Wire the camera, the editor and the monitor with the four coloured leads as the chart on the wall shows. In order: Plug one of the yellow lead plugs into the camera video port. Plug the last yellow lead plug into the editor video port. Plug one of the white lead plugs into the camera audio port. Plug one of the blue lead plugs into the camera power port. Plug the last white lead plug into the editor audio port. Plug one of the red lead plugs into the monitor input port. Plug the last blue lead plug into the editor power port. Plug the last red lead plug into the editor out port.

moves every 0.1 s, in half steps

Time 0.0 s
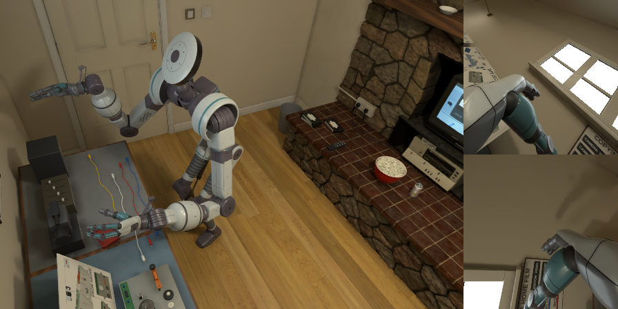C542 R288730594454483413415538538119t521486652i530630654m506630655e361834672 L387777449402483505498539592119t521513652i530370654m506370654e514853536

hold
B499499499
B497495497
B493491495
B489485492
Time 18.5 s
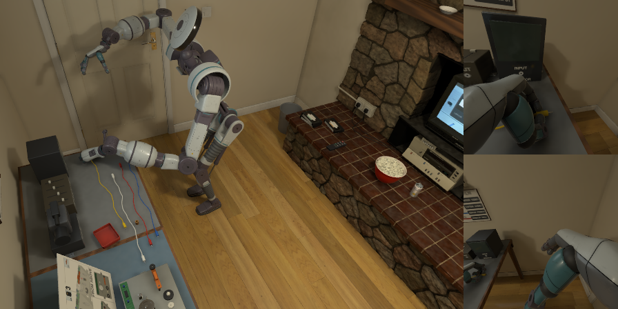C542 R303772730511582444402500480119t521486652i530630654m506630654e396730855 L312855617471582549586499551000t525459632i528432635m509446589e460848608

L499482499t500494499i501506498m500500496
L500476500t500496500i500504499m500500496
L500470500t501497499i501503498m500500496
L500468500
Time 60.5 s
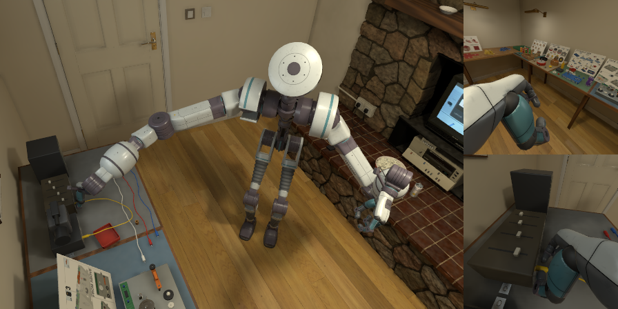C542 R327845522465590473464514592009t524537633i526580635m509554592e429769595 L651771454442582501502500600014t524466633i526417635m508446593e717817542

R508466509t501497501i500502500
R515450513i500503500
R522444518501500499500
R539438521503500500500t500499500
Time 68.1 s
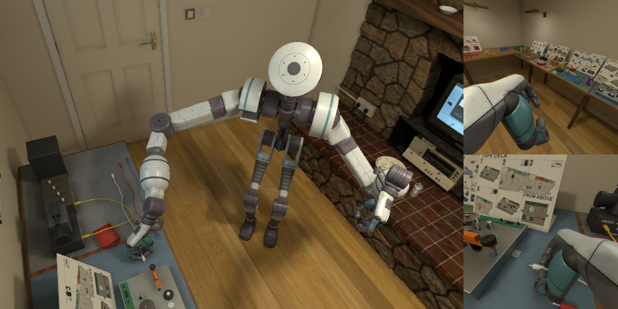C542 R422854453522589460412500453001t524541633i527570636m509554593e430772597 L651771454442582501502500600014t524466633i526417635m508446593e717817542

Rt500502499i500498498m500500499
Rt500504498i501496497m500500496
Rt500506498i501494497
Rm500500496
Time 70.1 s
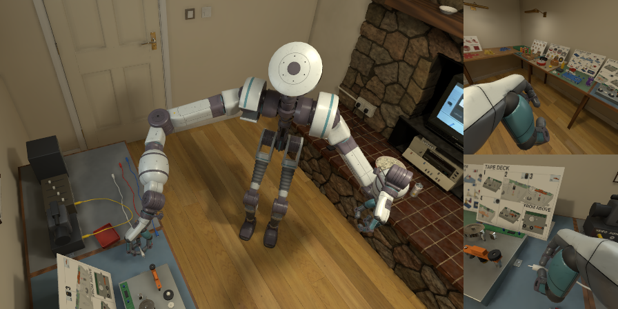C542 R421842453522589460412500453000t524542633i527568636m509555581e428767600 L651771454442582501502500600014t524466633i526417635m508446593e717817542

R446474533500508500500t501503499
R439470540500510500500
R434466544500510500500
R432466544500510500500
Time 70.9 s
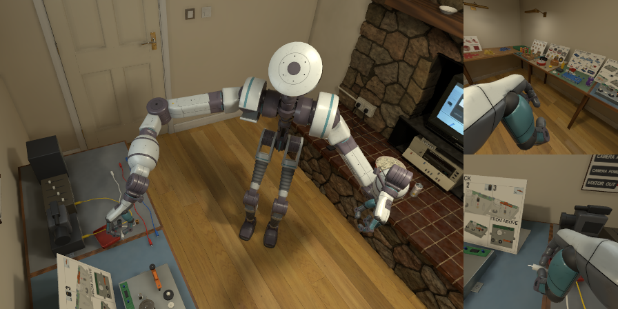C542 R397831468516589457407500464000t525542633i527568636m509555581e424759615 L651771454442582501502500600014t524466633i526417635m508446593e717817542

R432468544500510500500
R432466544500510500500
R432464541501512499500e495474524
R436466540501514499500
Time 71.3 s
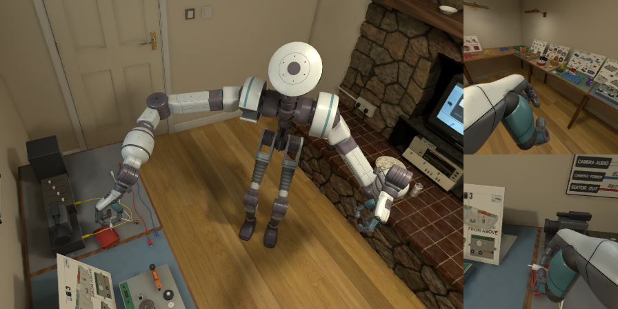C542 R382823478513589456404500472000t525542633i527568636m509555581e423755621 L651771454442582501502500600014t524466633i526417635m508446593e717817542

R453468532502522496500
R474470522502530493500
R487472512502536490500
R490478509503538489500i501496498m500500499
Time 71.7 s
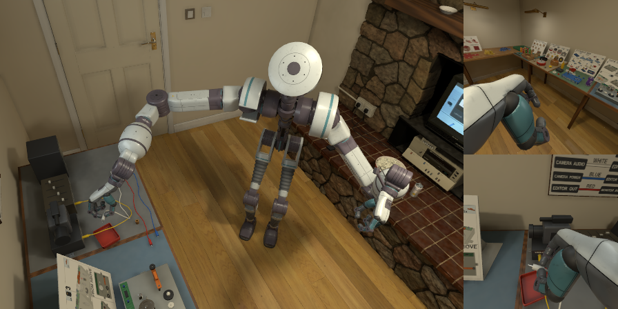C542 R375817483509589455401505490000t525542633i527568636m509555581e422753622 L651771454442582501502500600014t524466633i526417635m508446593e717817542

R490486509502538487500t501504498
R490492509500540489500t500505498i501495497m500500498
R491500511500540489500t500506498
R491504511500538489500t500507497i501494496
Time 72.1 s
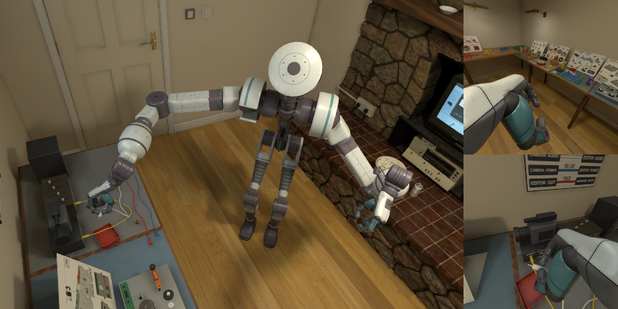C542 R372815485505588453402514517000t525542633i527568636m509555579e423753618 L651771454442582501502500600014t524466633i526417635m508446593e717817542

R491508511498538489500
R490514512498540489500
R490522512496540490500
R490526512496538490500
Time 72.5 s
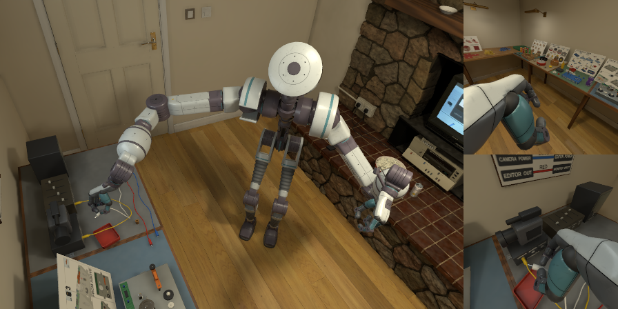C542 R370817488499587450412523542000t525542633i527569636m509555579e423755614 L651771454442582501502500600014t524466633i526417635m508446593e717817542

R490532512495538491500
R491534511493538490500
R491542511493538490500
R490546512493538490500e504510475
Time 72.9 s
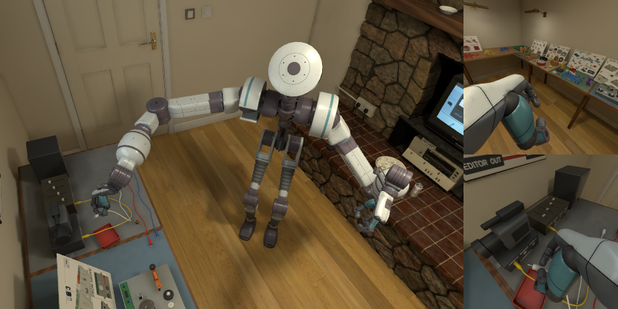C542 R368824490491584447428531562000t525542633i527569636m509555579e424758611 L651771454442582501502500600014t524466633i526417635m508446593e717817542

R490554512493538493500e505514476
R491554511492538494500
R494556511492536494500
R494548508493530495500
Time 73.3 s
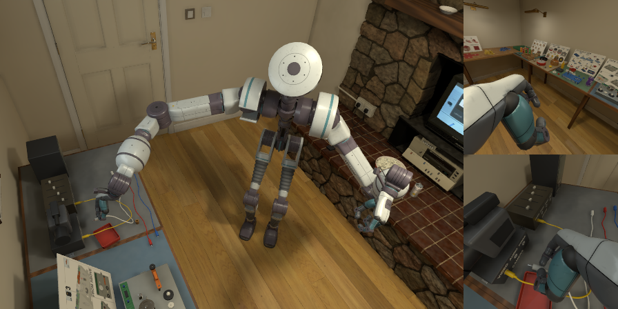C542 R365835492482582445448539576000t525542633i527569636m509555579e425761607 L651771454442582501502500600014t524466633i526417635m508446593e717817542

R495538507494522497500
R496526504497516497500
R497514503499508499500t501504498i501496497m500501499
Rt500502499i500497498
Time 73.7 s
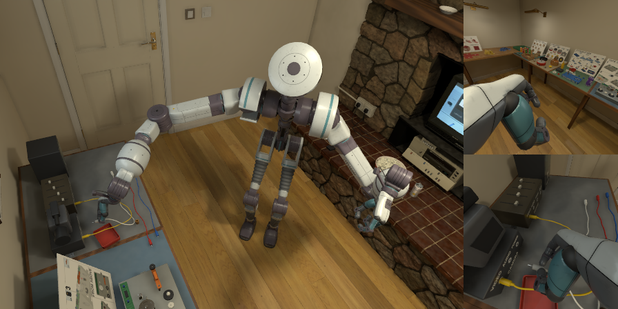C542 R364841493477581446458542580000t525542633i527569635m509556579e426764604 L651771454442582501502500600014t524466633i526417635m508446593e717817542

Rm500500501
Rm500499502
Rm500499503
hold
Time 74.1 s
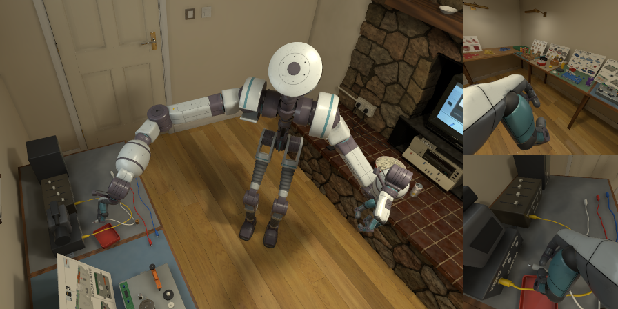C542 R364841493477581446458542580000t525542633i527569635m509555580e426764604 L651771454442582501502500600014t524466633i526417635m508446593e717817542

hold
R486508491502502496500
R471514483503504492500
R461520476505504490500
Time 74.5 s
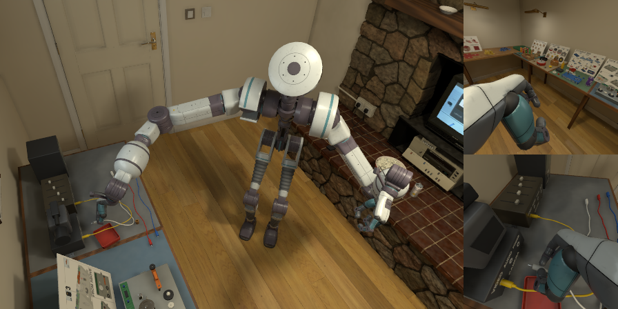C542 R363842492478582446459542581000t525542633i527569635m509555581e427765600 L651771454442582501502500600014t524466633i526417635m508446593e717817542

R463518477505504493500t500503499
R470512482502504496500t501504498i501496498m500500499
R475504488501502499500t501505498i501495498m500501498
R478500491
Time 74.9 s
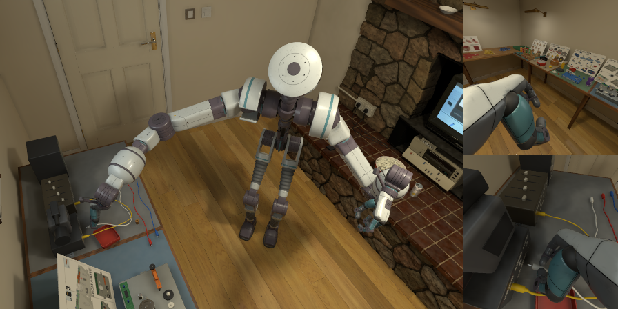C542 R355845488481584449464542583000t525542633i527569635m509555581e430767590 L651771454443582501502500600014t524466633i526417635m508446593e717817542

R479498489t500503499i500497498
R483498491i500497498
R488498492m500499501
R493500495
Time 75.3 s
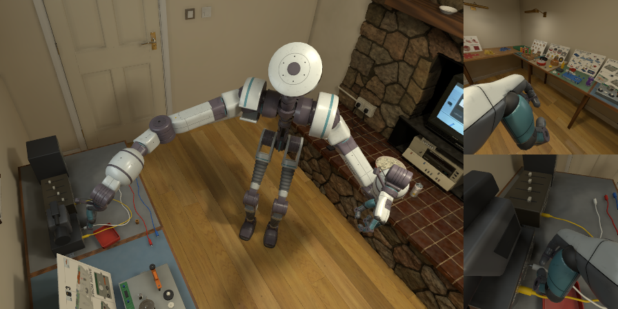C542 R352845486481584449464542583000t525542633i527569635m509556580e432768586 L651771454443582501502500600014t524466633i526417635m508446593e717817542

R494500497m500499502
R496498498
R497498500
R497500500
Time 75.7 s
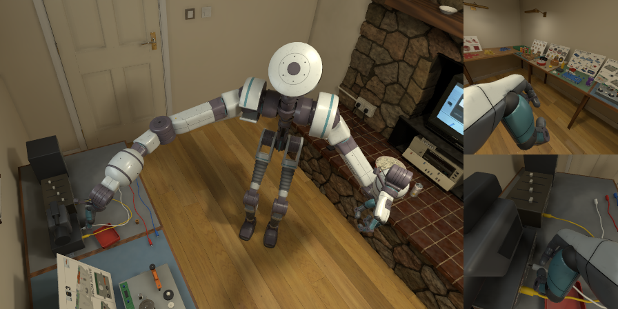C542 R351845486481584449463542583000t525542633i527569635m509555582e432768584 L651771454442582501502500600014t524466633i526417635m508446593e717817542

R499504499
R497504497
R496500498
R496498498
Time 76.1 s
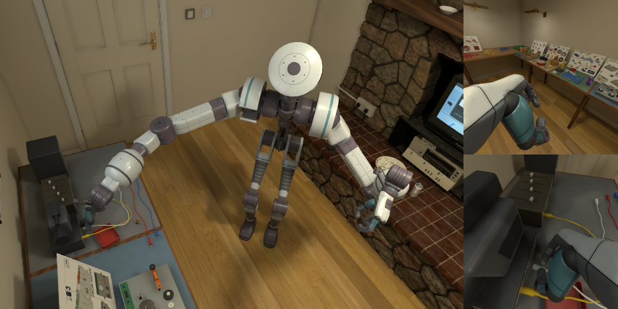C542 R351845486481584449463542583000t524542633i527569636m509555582e433768584 L651771454442582501502500600014t524466633i526417635m508446593e717817542

hold
Rt501504499i501496498m500501499
Rt501505498i501495497m500501498
Ri501494497
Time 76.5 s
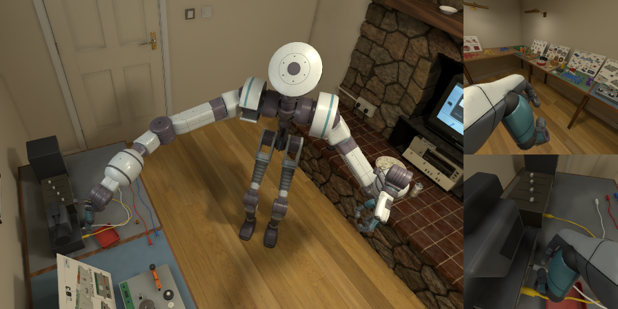C542 R350845486481584449463542583000t524542633i527569636m509556581e433768584 L651771454442582501502500600014t524466633i526417635m508446593e717817542

R499500499500502500500t502511495i502489494m500499500
R494500497t502517491i503484490m500500501
R492500494t503519490i504482488m500500499
R489500494501502499500t503520489i504481487
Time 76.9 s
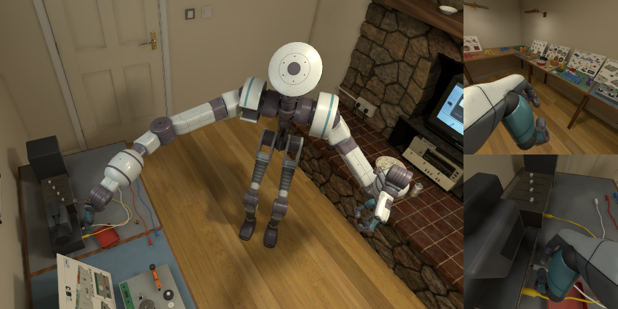C542 R350845485480584449464542583000t524543633i528569636m509555581e433768582 L651771454442582501502500600014t524466633i526417635m508446593e717817542

R490498493i503480487
R490498495500502500500
R489498494500502500500
R488498492
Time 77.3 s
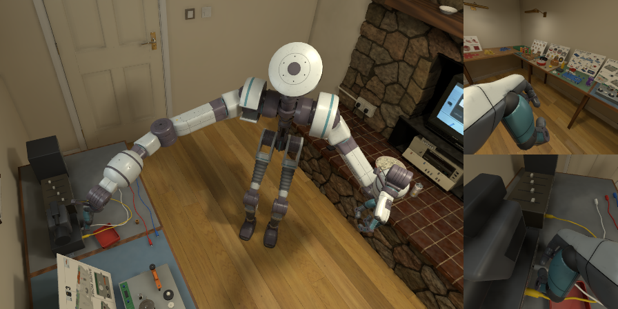C542 R349845485480584450466542584000t523543632i527569636m509555579e435768579 L651771454442582501502500600014t524466633i526417635m508446593e717817542

R486498491
hold
R488498492
R489498494
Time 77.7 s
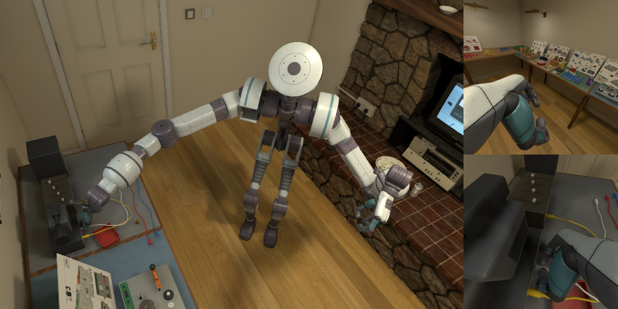C542 R348845484480585450466542584000t522544632i527569636m509555579e436768577 L651771454442582501502500600014t524466633i526417635m508446593e717817542

R489498494
R492498494
R492498494
hold
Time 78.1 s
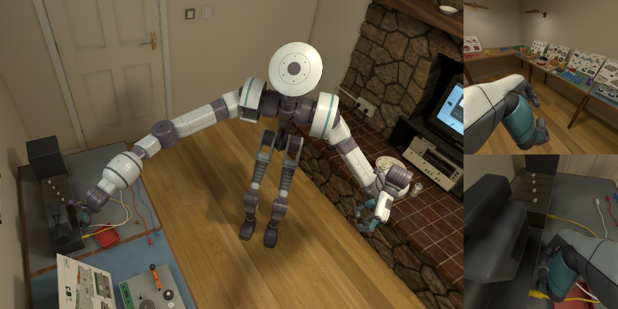C542 R347845484480585450466541584000t522544632i527570636m509555579e436768576 L651771454442582501502500600014t524466633i526417635m508446593e717817542

R489498494
hold
hold
hold
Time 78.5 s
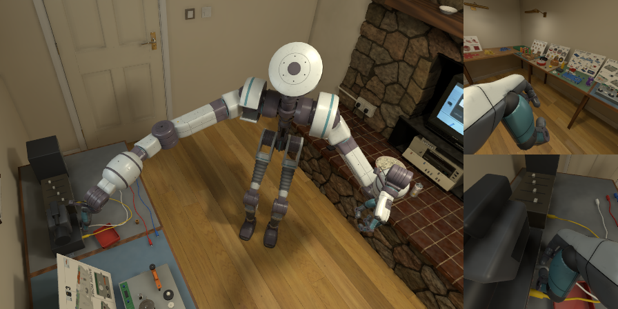C542 R347845484480585450466541584000t521544632i527570636m509555579e436768575 L651771454442582501502500600014t524466633i526417635m508446593e717817542

hold
hold
R497498497
R501500501
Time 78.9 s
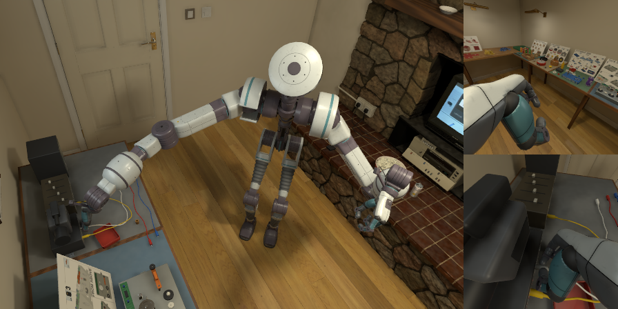C542 R347845484480584450466542584000t521544632i527570636m509555579e436768576 L651771454442582501502500600014t524466633i526417635m508446593e717817542

R503500500
hold
R499498499
R497498497t503514493i503484490
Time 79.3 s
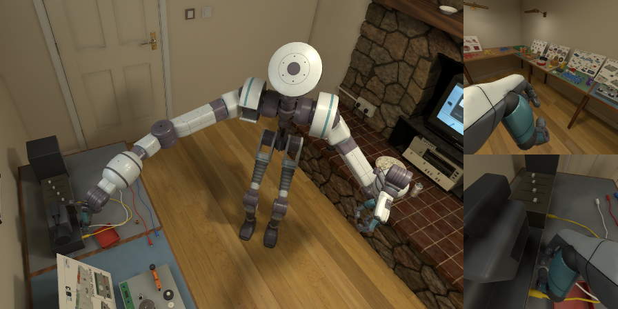C542 R347845484480584450466542584000t522544632i527569636m509555579e436768577 L651771454442582501502500600014t524466633i526417635m508446593e717817542

Rt501505498i501494497
Rt500499500i499500500
Ri499501500
Rt501499500i500501500
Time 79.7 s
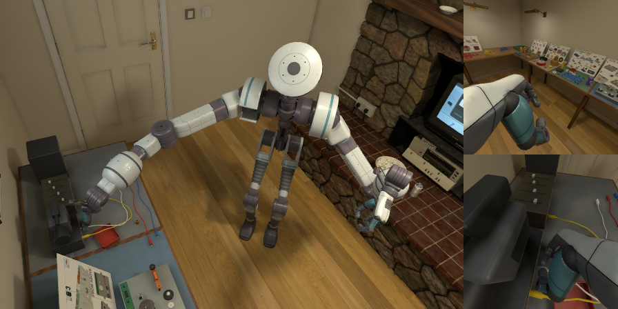C542 R347845484480584450466542584000t522543632i527570637m509555579e436768576 L651771454442582501502500600014t524466633i526417635m508446593e717817542

Rt500498500i500501500
Rt500496500i500503500
Rt500493500i499509499m500499504
Rt501494501i498511499m500499508
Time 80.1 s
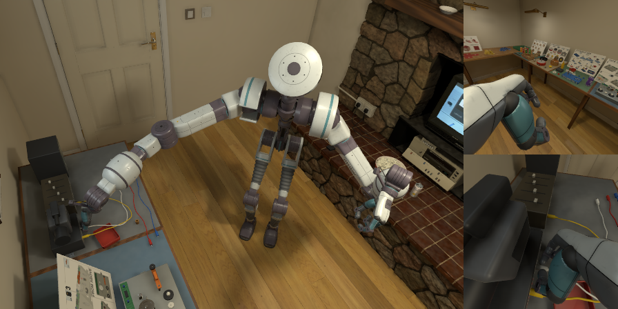C542 R347845483480585450466542584005t522539632i527574636m509555580e436768576 L651771454442582501502500600014t524466633i526417635m508446593e717817542

Rt502497501i499506499m500498509
R500498503t502500501i500501500m500500508
R501484510m500500506
R503468519t500498500i500501500
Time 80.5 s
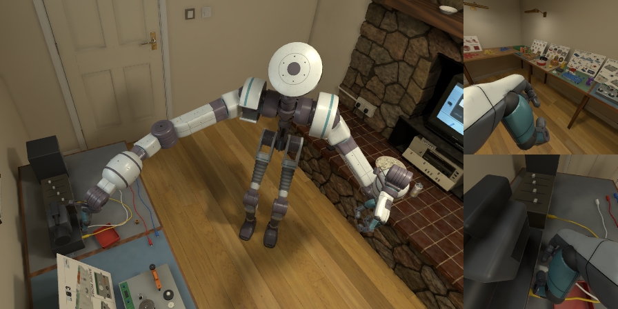C542 R347844484480585450466541584010t524537633i526580636m509554591e435767577 L651771454442582501502500600014t524466633i526417635m508446593e717817542

R510454523i500502500
R520446525504500502500
R539436521510500502500
R556426519514500503500
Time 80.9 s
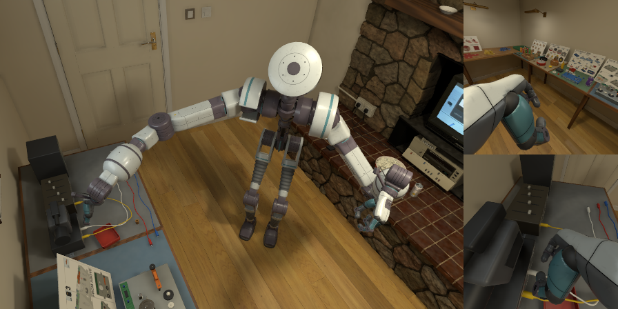C542 R351834489479586453465539586013t524535633i526582636m509554592e430763588 L651771454442582501502500600014t524466633i526417635m508446593e717817542

R566418518515500505500
R567416520518500505500
R561422520518500505500
R553434516515500505500
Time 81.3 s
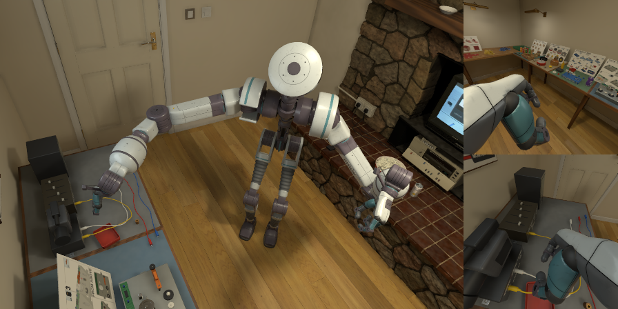C542 R364818493475589462464528589013t524534633i526582636m509554592e427757595 L651771454442582501502500600014t524466633i526417635m508446593e717817542

R541452512511500503500
R528466507508500500500
R514482503
hold
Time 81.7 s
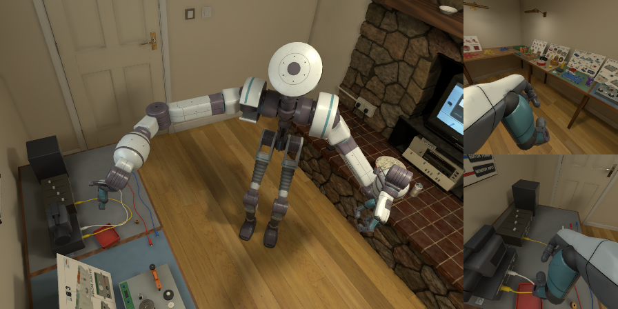C542 R370810495473591467464522591013t524534633i526582636m509554592e426754596 L651771454442582501502500600014t524466633i526417635m508446593e717817542

hold
R500500500
hold
R506502500500496500500
